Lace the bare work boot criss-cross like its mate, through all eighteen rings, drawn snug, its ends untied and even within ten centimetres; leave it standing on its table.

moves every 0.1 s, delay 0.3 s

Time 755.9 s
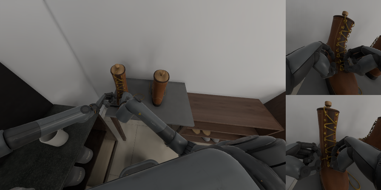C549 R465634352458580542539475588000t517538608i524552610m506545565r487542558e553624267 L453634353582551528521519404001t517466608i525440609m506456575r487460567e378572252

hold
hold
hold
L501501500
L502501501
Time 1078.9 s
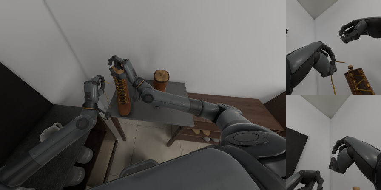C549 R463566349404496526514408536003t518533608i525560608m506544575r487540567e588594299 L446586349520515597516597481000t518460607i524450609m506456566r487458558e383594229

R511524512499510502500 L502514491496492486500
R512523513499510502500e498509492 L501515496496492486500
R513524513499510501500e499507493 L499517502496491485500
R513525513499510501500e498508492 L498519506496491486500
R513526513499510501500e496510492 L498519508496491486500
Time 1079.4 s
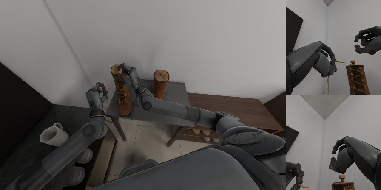C549 R469578355410492543524409534003t518533608i525560608m506544575r487540567e587601293 L446593343510519598545587479000t518460607i524450609m506456566r487458558e391604224

R513526513499510500500e496509492 L498519510495491486500
R512526514498510500500e495509492 L498520511495491486500
R512526514498510500500e494508493 L498521511496490487500
R509526513498508499500 L498520511496490487500
R505524511499506500500 L500517512495490487500
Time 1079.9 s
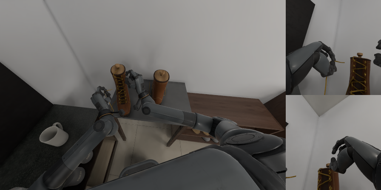C549 R477591363420492559531410530003t518533608i525560608m506544575r487540567e586605289 L445604347500526597570569482000t518460607i524450609m506456566r487458558e404614226

R501522510 L505513513495490487500
R497521509499501500500 L512506515495490487500
R496519509 L517499515495491489500
R497516507 L520495514496492491500e527500529
R498511504 L521494513497494493500e515495531
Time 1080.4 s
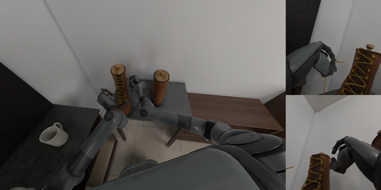C549 R481605370427493568534410528003t518533608i525560608m506544575r487540567e581609287 L446613354489535593587548492000t518460607i524450609m506456566r487458558e419621233

R498507503 L520495511e506492529
L516496508e500492522
L510497505e498494516
L506498503e498496510
hold
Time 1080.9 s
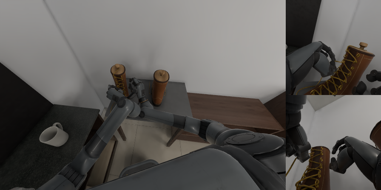C549 R479611373427494568534410528003t518533608i525560608m506544575r487540567e576610288 L456612360484542589593537499000t518460607i524450609m506456566r487458558e431620248

R500500500
hold
hold
R502500503 L499501499500500502500
R505501507 L499501499499499506500
R508501511 L498501500499499511500
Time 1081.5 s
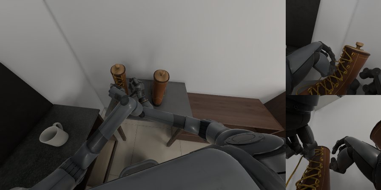C549 R479611373427494568534410528003t518533608i525560608m506544575r487540567e576610289 L458611362484542589593537499000t518460607i524450609m506456566r487458558e430618253

R509501513 L497502500499499515500
R508501511 L496502500499499517500
R505500507 L496502500499499518500
L496502501500499515500
L497502503500499511500e495495507
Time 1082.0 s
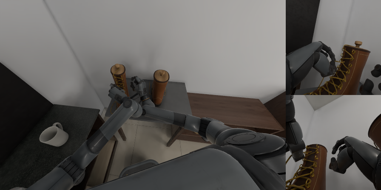C549 R483612377427494568534410528003t518533608i525560608m506544575r487540567e577609290 L457612361475540589585553500000t518460607i524450609m506456566r487458558e428618253

L499502506500499507500
L500501507
L500501506
L500500504
hold
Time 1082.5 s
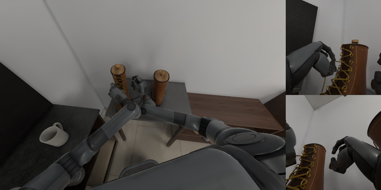C549 R484612379427494568534410528003t518533608i525560608m506544575r487540567e577609291 L455612363466533588571570501000t518460607i524450609m506456566r487458558e426615256

hold
hold
L500500500498500498500
L499500499496500495500
L499499499495500491500
L499500499494500488500
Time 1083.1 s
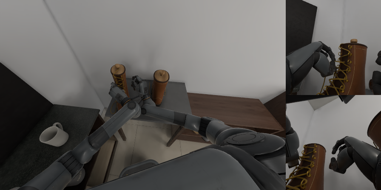C549 R484612379427494568534410528003t518533608i525560608m506544575r487540567e577609291 L455612365466533588571570501000t518460607i524450609m506456566r487458558e426615257

L500500500495500489500
L501500501496500493500
L501500502498500496500
hold
hold
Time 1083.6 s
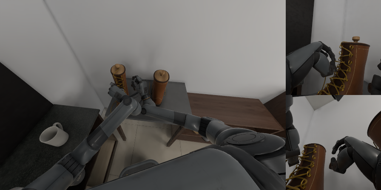C549 R484612379427494568534410528003t518533608i525560608m506544575r487540567e577609291 L455613364472546584582558495000t518460607i524450609m506456566r487458558e428616256

L500500500
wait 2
R498499498502501498500 L501500501
R495499495504503495500 L502500501
R492498490506505492500e501501499 L502501502
R490497488507506490500e501501498 L503501502
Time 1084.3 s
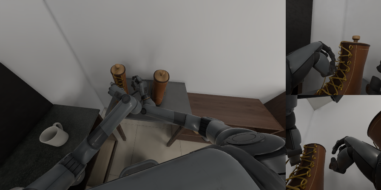C549 R484612379427494568534410528003t518533608i525560608m506544575r487540567e577609291 L455613365474549583584555494000t518460607i524450609m506456566r487458558e429616256

R490497489507506490500e499502497 L504499503
R491498491506505492500e499502497 L504499503
R495498494504503495500 L503499503
R498499497 L503499503
L503498503
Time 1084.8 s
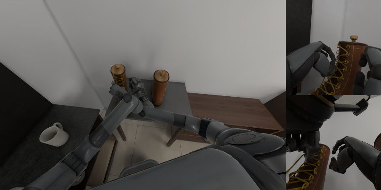C549 R479611374434497575521403515003t518533608i525560608m506544575r487540567e577609290 L457613366474549583584555494000t518460607i524450609m506456566r487458558e430616257

L504498504
L505499505
L505499505
L505498504i500504498
L505498505
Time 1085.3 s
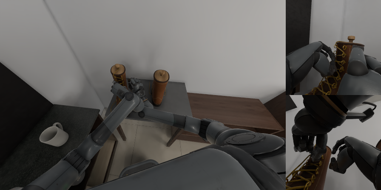C549 R478610373435498576518402512003t518533608i525560608m506544575r487540567e577610289 L459613368474549583584555494000t518460607i524450609m506456566r487458558e432615259

L503499504
L502500503
R499500500 Lt500498499i500503499m500500501r500500501
Lm500500502
Lr500501502
